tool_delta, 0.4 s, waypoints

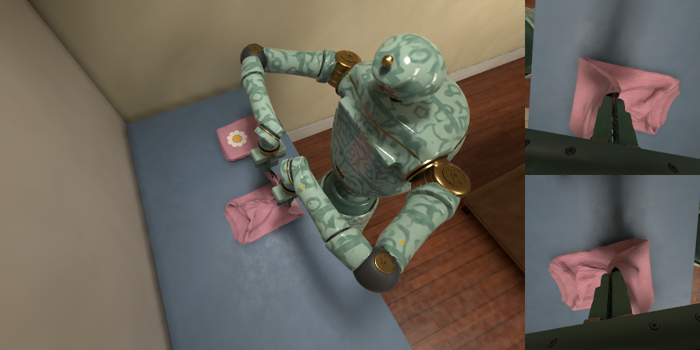R 0 788 436, -5 100 -2, 90 5 44, 2. L 67 790 302, -4 100 -3, -89 -5 -45, 4. Base. Camera 971, -2 89 46, 100 2 0

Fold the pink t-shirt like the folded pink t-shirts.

R500501500498500500498 L499499499500500500502 B511500500
